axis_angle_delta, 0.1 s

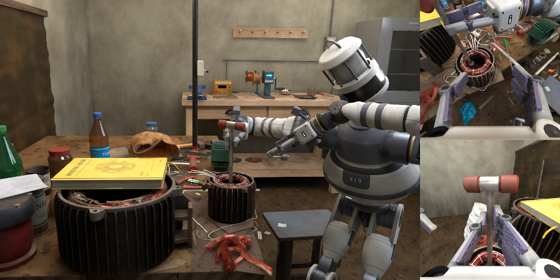R 436 -282 263, 85 51 -9, 51 -86 0, 11. L 334 -177 236, 14 -78 -62, -98 -17 0, 84. Camera 1278 364 532, -73 -64 -24, -66 75 1

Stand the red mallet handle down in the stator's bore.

right position: 0.2 0.2 -3.2; gripper: 0.0
left position: 0.0 0.0 0.0
